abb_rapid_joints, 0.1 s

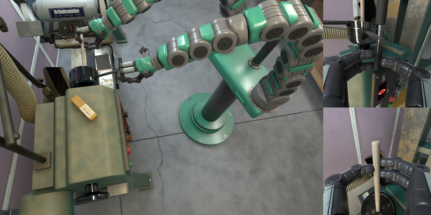R joints -4 10 9 21 -52 5 -137, 857 -300 186, 81 -12 -57, -56 13 -82, 7, tips 0 -13 129, 12 11 131, -12 10 130. L joints -21 7 0 23 -14 4 18, 777 -45 223, 79 -25 -56, -54 13 -83, 8, tips 0 14 129, 12 -11 130, -12 -11 130. Camera 897 375 897, -28 -33 -90, -88 46 10
T_ROB_R: MoveAbsJ [-4.2,9.6,8.5,21.0,-51.8,5.2,-136.7], vmax, fine, tool0;
T_ROB_R: g_MoveTo 6.6;
T_ROB_R: Set_thumb [0.0,-12.9,129.0];
T_ROB_R: Set_index [11.5,11.4,131.2];
T_ROB_R: Set_middle [-11.5,10.3,130.4];
T_ROB_L: MoveAbsJ [-20.7,7.2,0.0,22.9,-13.9,3.6,17.6], vmax, fine, tool0;
T_ROB_L: g_MoveTo 7.7;
T_ROB_L: Set_thumb [0.0,13.5,128.6];
T_ROB_L: Set_index [11.5,-11.1,130.3];
T_ROB_L: Set_middle [-11.5,-11.5,129.9];

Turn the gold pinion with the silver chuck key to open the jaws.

T_ROB_R: g_MoveTo 0.0;
T_ROB_R: Set_thumb [0.0,-3.1,123.2];
T_ROB_R: Set_index [11.5,3.5,127.1];
T_ROB_R: Set_middle [-11.5,1.8,125.7];
T_ROB_L: MoveAbsJ [-20.7,7.3,0.0,22.9,-13.9,3.6,17.6], vmax, fine, tool0;
T_ROB_L: g_MoveTo 0.0;
T_ROB_L: Set_thumb [0.0,2.0,122.4];
T_ROB_L: Set_index [11.5,-0.2,124.1];
T_ROB_L: Set_middle [-11.5,0.1,123.2];
